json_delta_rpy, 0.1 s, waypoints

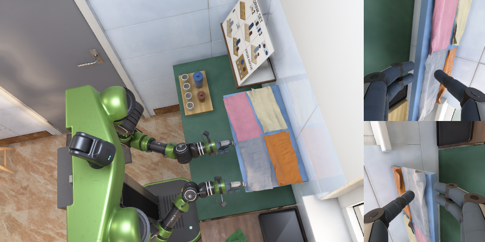R 484 -71 387, 78 0 -62, -62 0 -78, 32, tips 0 -25 146, 12 24 146, -12 24 147. L 480 123 385, 78 5 -62, 62 5 78, 32, tips 0 25 145, 12 -24 147, -12 -24 147. Base. Camera 366 -329 1825, -6 40 -91, 98 -16 -13

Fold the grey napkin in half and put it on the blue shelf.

{"right": {"position": {"x": -20.3, "y": 0.0, "z": 7.8}, "rotation": {"roll": 0.1, "pitch": 6.5, "yaw": 0.0}, "grip": 0.27, "thumb": {"thumb_x": 0.0, "thumb_y": -1.1, "thumb_z": 0.0}, "index": {"index_x": 0.0, "index_y": 1.3, "index_z": 0.0}, "middle": {"middle_x": 0.0, "middle_y": 1.3, "middle_z": 0.0}}, "left": {"position": {"x": -20.3, "y": 0.0, "z": 8.7}, "rotation": {"roll": -0.3, "pitch": 6.0, "yaw": -0.1}, "grip": 0.27, "thumb": {"thumb_x": 0.0, "thumb_y": 1.2, "thumb_z": 0.0}, "index": {"index_x": 0.0, "index_y": -1.3, "index_z": 0.0}, "middle": {"middle_x": 0.0, "middle_y": -1.3, "middle_z": 0.0}}, "base": {"forward": -0.1, "left": 0.9, "turn_left": 0.0}}
